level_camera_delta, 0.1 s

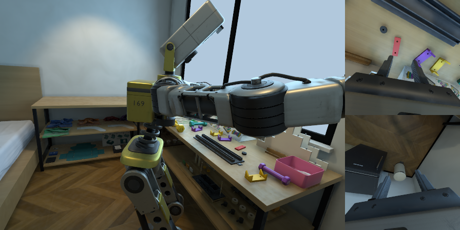R 469 165 213, 22 97 -14, 53 0 85, 66. L 465 319 1064, 0 100 0, -60 0 80, 50. Base. Camera 471, 2 25 97, 100 -8 0

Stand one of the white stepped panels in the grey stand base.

R500500501500500500500 L500500500500500500500 B500500574
